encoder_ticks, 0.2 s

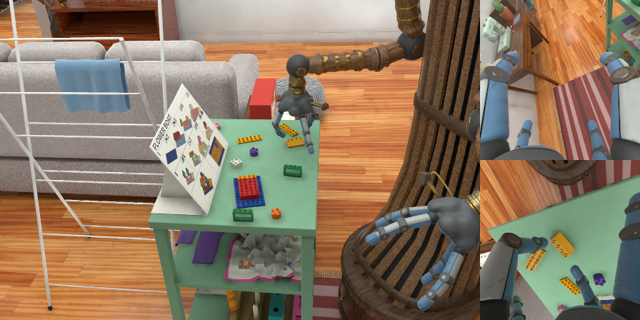R joints 8 -23 7 116 -5 -93 -8, 333 -380 822, -2 -13 -99, 99 -13 0, 72, tips 0 -46 179, 146 0 158, 0 46 179, -146 0 157. L joints 20 3 28 109 43 -90 36, 589 491 1042, 71 -27 -65, -29 -95 8, 195, tips 0 110 179, 110 0 179, 0 -110 179, -110 0 179. Torso joints 566. Base. Camera 1195 1073 1869, -33 -75 -57, -90 44 -7
2138,1789,2130,3366,1987,995,1962,72,0,-46,179,146,0,158,0,46,179,-146,0,157,2272,2087,2367,3284,2541,1027,2459,195,0,110,179,110,0,179,0,-110,179,-110,0,179,566,0,0,2048

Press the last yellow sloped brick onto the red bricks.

2138,1789,2129,3361,1985,999,1965,72,0,-46,179,146,0,158,0,46,179,-146,0,157,2272,2086,2367,3285,2541,1027,2459,195,0,110,179,110,0,179,0,-110,179,-110,0,179,566,0,0,2048
